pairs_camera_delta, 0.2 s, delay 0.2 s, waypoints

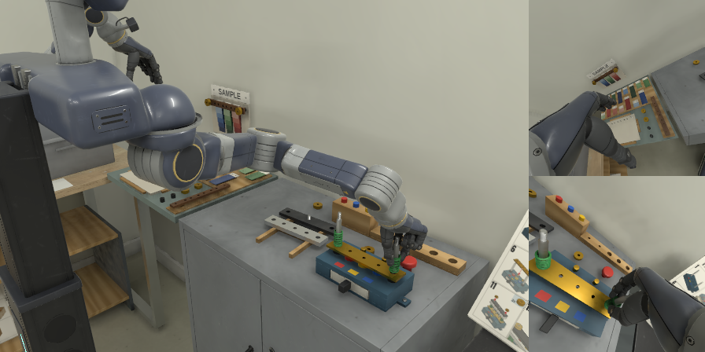R 283 177 955, 2 92 40, 73 -28 62, 13, tips 15 32 124, 24 58 126, 6 62 125, -10 43 56, -22 42 51. L -346 -265 1255, 2 92 39, -54 34 -77, 96, tips 15 12 123, 21 -106 124, 4 -106 125, -13 -107 122, -28 -104 102. Base. Camera 1555, -2 -92 -40

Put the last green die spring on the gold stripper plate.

R: position x=+0 y=+4 z=+2 rotation rx=+0.2 ry=+0.0 rz=+0.1 grip=-12 thumb thumb_x=+1 thumb_y=+13 thumb_z=-4 index index_x=-1 index_y=-7 index_z=-2 middle middle_x=-1 middle_y=-6 middle_z=-2 ring ring_x=+0 ring_y=+0 ring_z=+0 little little_x=+1 little_y=+0 little_z=+0 | L: position x=+0 y=+0 z=+0 rotation rx=+0.1 ry=+0.5 rz=+0.2 | base forward=+0 left=+0 turn_left=+0.0
